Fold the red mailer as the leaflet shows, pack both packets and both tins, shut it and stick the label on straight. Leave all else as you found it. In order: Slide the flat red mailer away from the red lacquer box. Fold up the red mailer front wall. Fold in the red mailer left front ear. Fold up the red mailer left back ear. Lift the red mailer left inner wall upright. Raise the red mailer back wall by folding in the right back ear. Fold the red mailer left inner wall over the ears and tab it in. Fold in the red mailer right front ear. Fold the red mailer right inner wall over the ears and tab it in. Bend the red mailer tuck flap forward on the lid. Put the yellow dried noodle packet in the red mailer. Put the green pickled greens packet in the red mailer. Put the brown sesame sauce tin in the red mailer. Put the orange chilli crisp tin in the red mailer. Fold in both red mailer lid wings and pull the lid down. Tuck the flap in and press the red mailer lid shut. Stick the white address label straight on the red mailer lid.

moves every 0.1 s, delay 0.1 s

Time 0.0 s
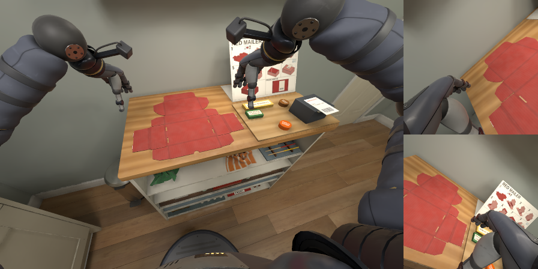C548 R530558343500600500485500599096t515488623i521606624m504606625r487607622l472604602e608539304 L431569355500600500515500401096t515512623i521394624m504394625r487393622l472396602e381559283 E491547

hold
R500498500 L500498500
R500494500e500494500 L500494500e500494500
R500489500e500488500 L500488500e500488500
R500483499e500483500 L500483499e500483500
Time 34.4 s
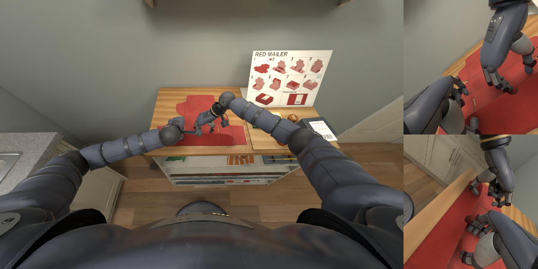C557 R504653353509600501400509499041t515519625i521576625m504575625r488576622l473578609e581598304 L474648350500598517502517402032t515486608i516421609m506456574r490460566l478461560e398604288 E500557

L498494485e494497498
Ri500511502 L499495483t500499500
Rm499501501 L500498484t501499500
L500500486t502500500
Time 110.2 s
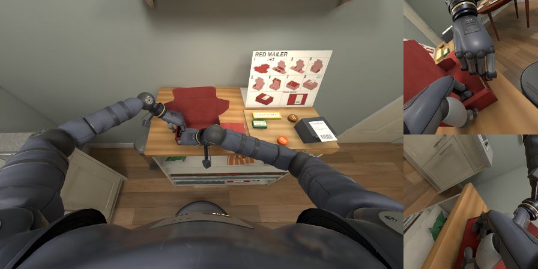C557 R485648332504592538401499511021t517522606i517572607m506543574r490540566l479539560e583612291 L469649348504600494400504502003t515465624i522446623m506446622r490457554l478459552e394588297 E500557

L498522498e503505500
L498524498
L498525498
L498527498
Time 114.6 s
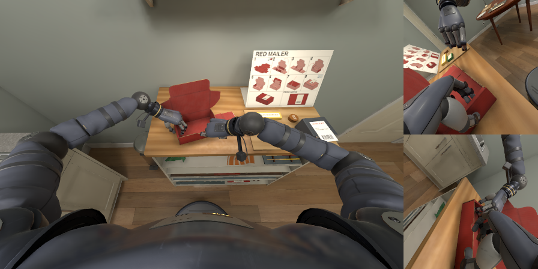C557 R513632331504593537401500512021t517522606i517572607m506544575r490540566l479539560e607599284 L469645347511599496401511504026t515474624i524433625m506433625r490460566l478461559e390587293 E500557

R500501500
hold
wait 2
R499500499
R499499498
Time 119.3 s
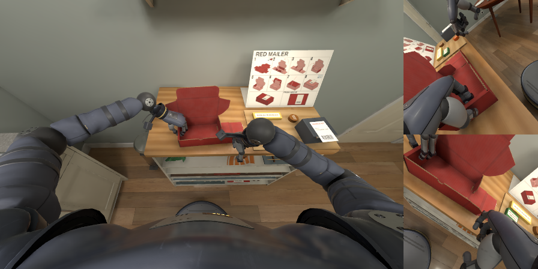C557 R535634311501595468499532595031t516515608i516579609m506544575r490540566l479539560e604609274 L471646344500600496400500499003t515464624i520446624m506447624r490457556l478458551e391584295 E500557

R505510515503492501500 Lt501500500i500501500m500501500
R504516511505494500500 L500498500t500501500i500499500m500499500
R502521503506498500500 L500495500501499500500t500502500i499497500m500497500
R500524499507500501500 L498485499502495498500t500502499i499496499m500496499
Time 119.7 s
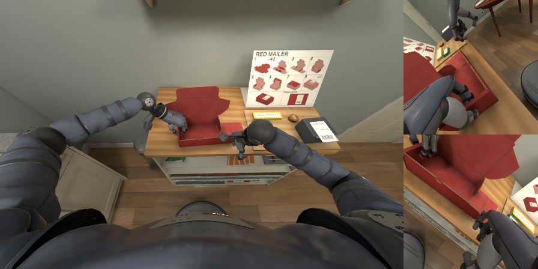C557 R536639315503596473491527596031t516515608i516579609m506544575r490540566l479539560e607608272 L471645344500600496400500499007t515467624i521444625m507445625r490457556l478458551e391584294 E500557

R500522498508500501500 L496474499504492497500t500506500i500491500m500490500r500501502l500501501
R500513498 L498466499507495501500t500507500i501490501m500488500r501503503l501502505
L503465499508499507500t500505501m500491501r500501505l500501504
L518479503507500508500i501497500r500501503l501502504
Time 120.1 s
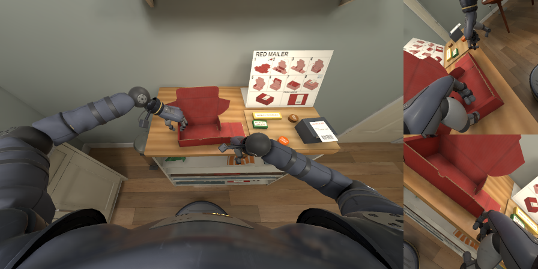C557 R536647315502598481491519598031t516515608i516579609m506544575r490540566l479539560e610610266 L470633344499600505400500491024t515473624i521435625m507434625r490459558l478460553e386580292 E500557

L533496507506500507500i503499500r500500502l501501504e523495524
L536505508505500506500r500500502l501501504
L531509507505501505500t500499500r500500502l500499503
L520518504503501504500r500500502l500500502
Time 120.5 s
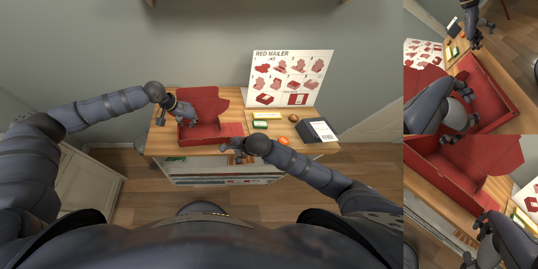C557 R536646315502598481491520598031t516515608i516579609m506544575r490540566l479539560e609610265 L482631347489598514401490491027t515474625i524433625m507432625r490459562l479461558e393576300 E500557

L510526502502500502500r500500502
L503532500r500500502
L500534500r500500502
L500532500
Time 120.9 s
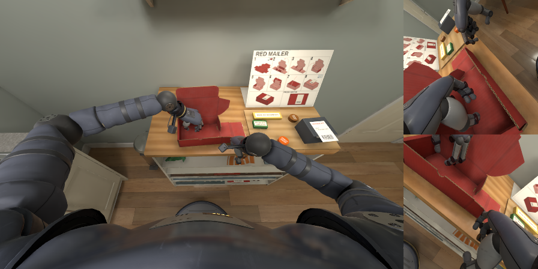C557 R536646315502598481491519598031t516515608i516579609m506544575r490540566l479539560e609610266 L487643348486598516401487491026t515474625i524433625m507432625r490459564l478461560e400582303 E500557

L500527500
L500519500
L500513500
L499512499
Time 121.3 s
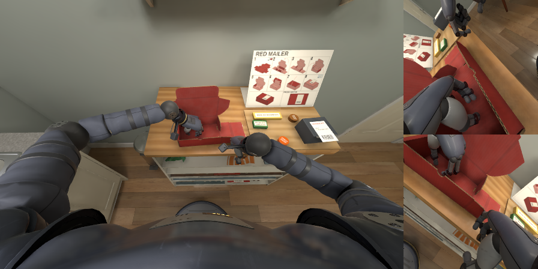C557 R536646315502598481491519598031t516515608i516579609m506544575r490540566l479539560e609610266 L487653348487598516401488491025t515474625i524435624m507432625r490459565l478461560e402587302 E500557

L497515499i500496502
L496515500i501494503
Li501491503
R499501502500500500500 Li502488503
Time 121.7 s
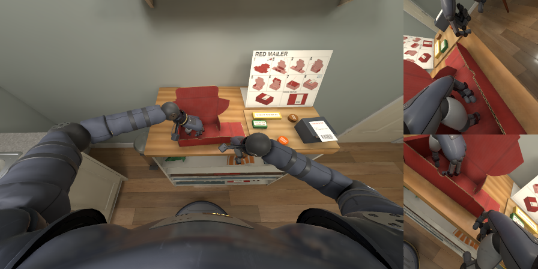C557 R536646316502598481491519598031t516515608i516579609m506544575r490540566l479539560e609610266 L488653349489598517401490491022t515474625i522440623m507433625r490459565l478461560e402588303 E500557

Li502486504m499500500
R500501503501500500500 Li502485504
R501502510505500500500 Li502484504
R501503517510500501500 Li503483504
R501504520512500501500 Li503482504
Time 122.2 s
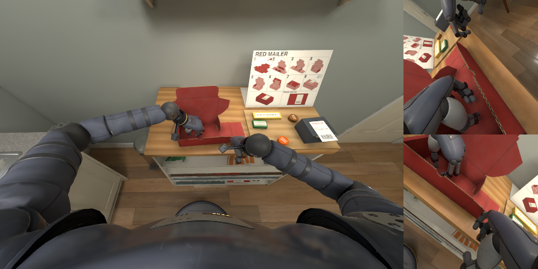C557 R536647317502599485491515598031t516515608i516579609m506544575r490540566l479539560e610610266 L488653349489598517401490491023t515474625i523439623m506433625r490459565l478461560e402588303 E500557

R500504521511500501500 Li503481505
R494502525507501501500 Li503480505m501500500
R487501529 Li503479504
R482501531 Li504477504
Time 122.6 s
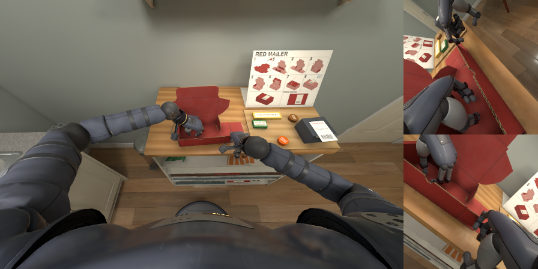C557 R536648327500600500491500600031t516515608i516579609m506544575r490540566l479539560e609611265 L488653349489598517401490491023t515474625i523438624m506433625r490459565l478461560e402588303 E500557

R478501529e477506525 Li504476503
R476500523
R477500516 Li504475503
R479501507i500501499 Li503475503
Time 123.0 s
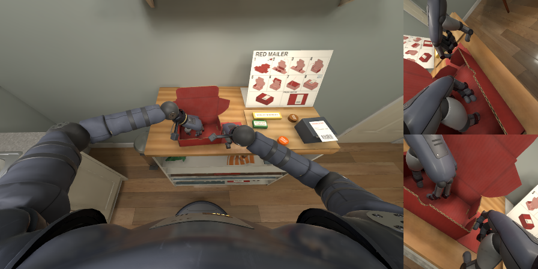C557 R527648338500600500492500600031t516515608i516579609m506544575r490540566l479539560e599614275 L488653349489598517401490491024t515474625i523437624m507433625r490459565l478461560e402588303 E500557

R482501501 Li503474503
R489501500 Li503473503
hold
Ri500500501 Li504472502
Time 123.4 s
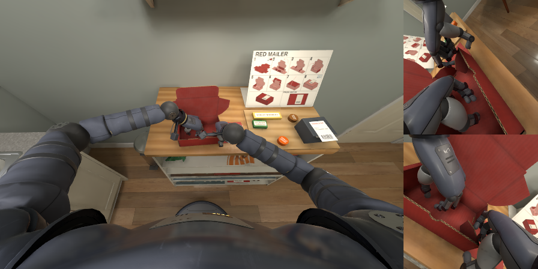C557 R519647339500600501492499600032t516515608i516580608m506544574r490540566l479539560e592616278 L488653349489598517401490491024t515474625i523437625m507433625r490459565l478461560e402588303 E500557

Li504471502
Rt501503498i501495499
R498504501t502512499i502488499 Li504471502
R496504501t501511499i500500499 Li504470502
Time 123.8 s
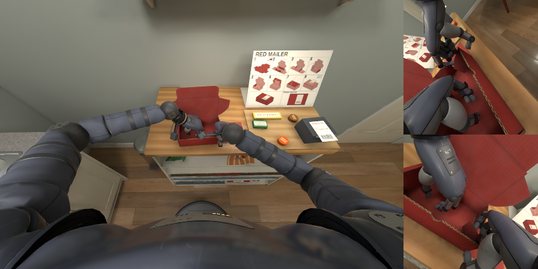C557 R519647339500600501492499600029t516517607i516578608m506543574r490540566l479539560e592616279 L488653349489598517401490491024t515474625i523436625m507433625r490459565l478461560e402588303 E500557

R496503501t501511499i499504500
R496503501
R496503501 Li504469501
R497503500t500503500
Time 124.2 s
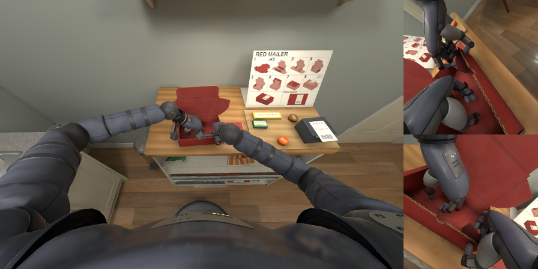C557 R517647339500600501492499600017t518529606i516579608m506543574r490540566l479539560e590617279 L488653349489598517401490491024t515474625i523436625m507433625r490459565l478461560e402588303 E500557

R497503500t500503500i501495499 Li504468501
R497503499t500506496i502485495m500500498r500500497l500501498
R498503499t501514492i504477490m500500497l501500497
R499503500t502516491i504479490m500500497r500500497l501500497
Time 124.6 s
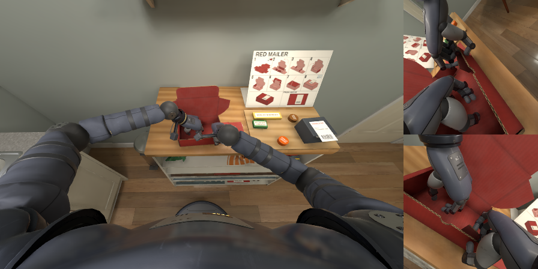C557 R515647338500600501492499600009t517533605i517570606m506544573r490540565l479539559e589618279 L487653349489598517401490491025t515474625i523434624m507433625r490459565l478461560e402588303 E500557

R499502500t502516492i502487496m500500497r500500497l501500497
R498502500t504521489i501494502m500500497r500500497
Rt504522487i500494502r500500497l500500498
R498503502t504522485i501491499m500500497r500500497l500500498 Li504470502
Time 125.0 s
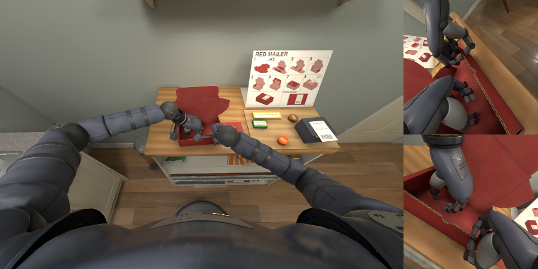C557 R515647337500600500492500600000t517538605i519559603m506545569r490540561l479539555e588618279 L487653349489598517401490491025t515474625i523434624m507433625r490459565l478461560e402588303 E500557

Rt504520486i502487495m500500497l500501498
Rt504516489i502488495r500501497l500501498
Rt503512491i501492497m500500497l500501498
Rt503508494i501496499r500501498l500501498
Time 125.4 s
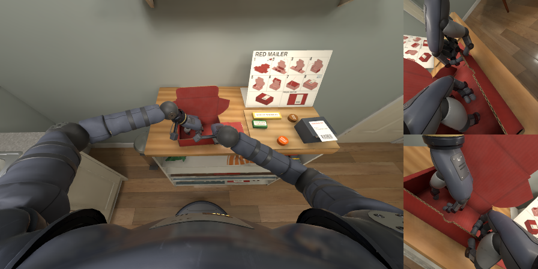C557 R515647336500600501492499600000t517541605i518560605m506545566r490540558l478540553e588618279 L487653349488598517401490491025t515474625i523435624m507433625r490459565l478461560e402588303 E500557

Rt502504496i500498500
Rt501502499i500499500m500500501r500500501l500500501
R499502504t500500501i500501500
R499500505t500498501i500502500
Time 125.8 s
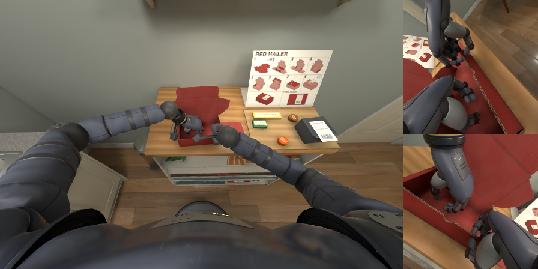C557 R514647336500600500492500600000t517540604i518560606m506545565r490541557l478541552e588618279 L487653349489598517401490491025t515474625i523435624m507433625r490459565l478461560e402588303 E500557

R500497506t500497501i500503500m500500501
R500490507t500496500i499504500
R500483506t499483500i498513501m500499504r500500502l500500502
R501479506t497477501i496523507m500499505l500500503
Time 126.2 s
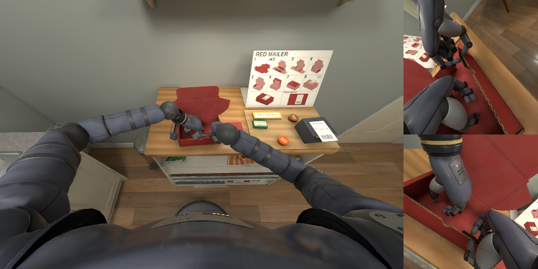C557 R514644337500600500492500600006t516534606i518565606m506545566r490540558l478541553e588618280 L487653349489598517401490491025t515474625i524434624m507433625r490459565l478461560e402588303 E500557

R502479506500498500500t499480501i498515505m500499505r500501504l501499505
R505487506500492501500t500491501i499504500m500499505r500500504e512489505
R510497508501486502500t501499501i501497497l500500502
R513501509501483503500r500500502l500500502
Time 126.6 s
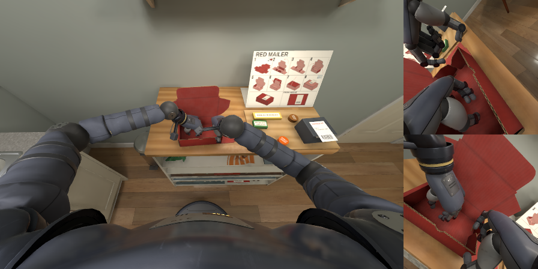C557 R515637339499600501483499599033t515514608i515581610m506543573r490541563l479540558e589615284 L488653349489598517401490491025t515474625i524434625m507433625r490459565l478461560e403588303 E500557

R513501508501483503500r500500502
R512501509502483503500r500500502
R511501509502483503500l501499501
R512501509502483503500
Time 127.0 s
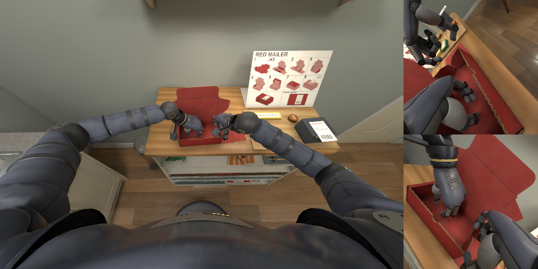C557 R520636342495600503458495591032t515515608i516580609m506543574r490540565l478540559e601609281 L487653349489598517401490491025t515474625i524434625m507433625r490459565l478461560e402588303 E500557

R512501509502483503500
R512501509501483503500
R512501509501483503500
R512501509502482503500
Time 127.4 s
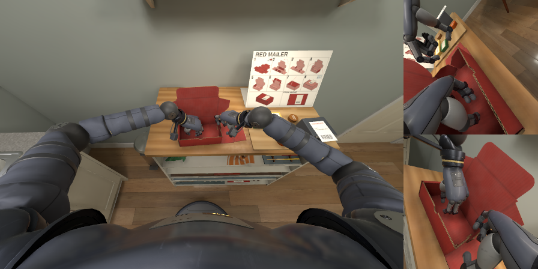C557 R525636344490599504436490576032t515515608i516580609m506543574r490540566l479539560e609603279 L487653349489598517401490491025t515474625i524434625m507433625r490459565l478461560e402588303 E500557

R512502508502482503500
R512501509501483502500
R511501509501483502500
R511501509502483503500
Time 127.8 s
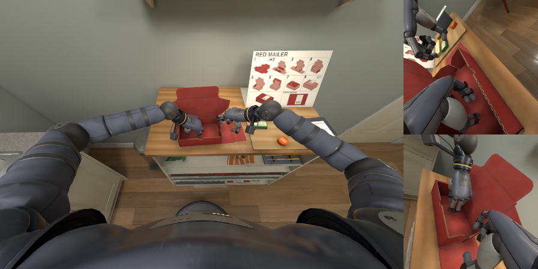C557 R529636347486599504418486556032t515515608i516580609m506543574r490540566l479539560e614597279 L487653349489598517401490491025t515474625i524434625m507433625r490459565l478461560e402588303 E500557

R511502509502483503500
R512501509502482503500 Li504470501
R511501509501482503500
R511501509501483502500
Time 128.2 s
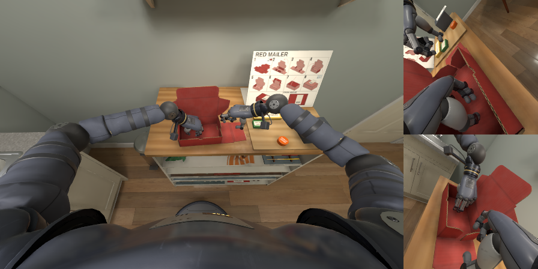C557 R534635350480598503407480532032t515515608i516580609m506543574r490540566l479539560e614595280 L487653349489598517401490491025t515474625i524434624m507433625r490459565l478461560e402588303 E500557

R511501509502483502500
R511502509502482503500
R512503509502483503500
R513507508501486502500
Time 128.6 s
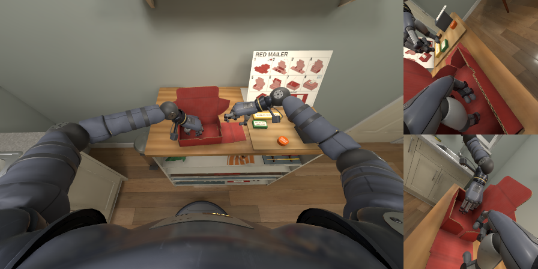C557 R538635352476597500403476506032t515515608i516580609m506543574r490540566l479539560e610595285 L487653349489598517401490491025t515474625i524434624m507433625r490459565l478461560e402588303 E500557

R515514507501489501500 Li504471502
R517522506501493501500
R519528506500497500500
R519531505
